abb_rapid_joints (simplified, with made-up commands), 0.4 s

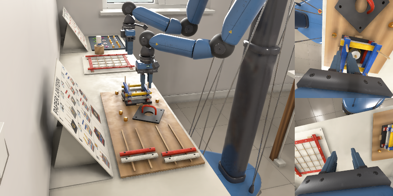R joints 19 7 104 0 -111 -19, 451 -343 169, 1 0 -100, 0 100 0, 45. L joints -39 14 80 0 -93 -50, 424 -62 84, 0 0 -100, 100 1 0, 22. Torso joints 805. Base. Camera 721 1027 611, -24 -85 -47, -97 25 3
T_ROB_R: MoveAbsJ [19.1,7.1,103.8,0.3,-110.6,-19.1], v10, fine, tool0;
T_ROB_R: g_MoveTo 45.1;
T_ROB_L: MoveAbsJ [-38.9,13.9,79.6,0.0,-93.5,-50.4], v10, fine, tool0;
T_ROB_L: g_MoveTo 22.0;
Set_torso [804.9];
Set_base [0.0,0.0,0.0];

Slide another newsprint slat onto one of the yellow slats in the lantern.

T_ROB_L: MoveAbsJ [-37.0,13.2,89.4,0.0,-102.4,-42.5], v150, fine, tool0;
Set_base [0.1,-0.1,0.0];
